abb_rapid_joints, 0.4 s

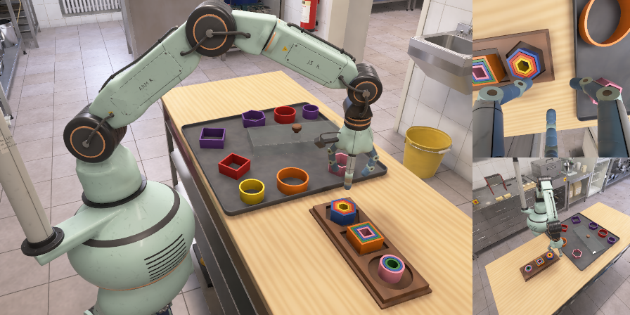R joints 138 51 72 8 61 -77, -479 -433 104, -1 -5 -100, 43 -90 4, 68, tips 0 -42 147, 36 21 147, -36 21 147. Torso joints 272. Base. Camera -838 340 705, 58 -59 -56, -72 -70 -1
MoveAbsJ [137.8,50.6,72.0,8.2,61.3,-77.3], vmax, fine, tool0;
g_MoveTo 67.9;
Set_thumb [0.0,-42.3,146.8];
Set_index [36.1,21.3,147.0];
Set_middle [-36.1,20.8,146.9];
Set_torso [271.8];
Set_base [0.0,0.0,0.0];

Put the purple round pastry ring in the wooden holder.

MoveAbsJ [127.5,48.0,75.0,11.6,56.7,-45.0], vmax, fine, tool0;
g_MoveTo 68.2;
Set_thumb [0.0,-41.9,146.8];
Set_index [36.4,21.6,147.0];
Set_middle [-35.6,20.7,146.8];
Set_base [0.0,0.1,0.0];
